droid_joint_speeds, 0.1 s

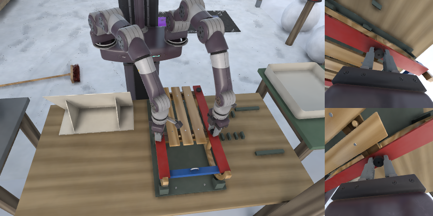R joints -27 65 14 57 0 43 138, 523 52 176, 0 0 -100, 94 -35 0, 29. L joints 15 50 33 59 0 37 -87, 524 315 180, 0 0 -100, 95 31 0, 29. Torso joints 848. Base. Camera 1081 -28 994, -66 10 -74, 12 99 3

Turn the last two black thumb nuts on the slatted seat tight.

[0.00, 0.00, 0.00, 0.00, 0.00, 0.00, 0.00, 0.78, 0.00, 0.00, 0.00, 0.00, 0.00, 0.00, 0.00, 0.78, 0.000, 0.000, 0.000, 0.00]
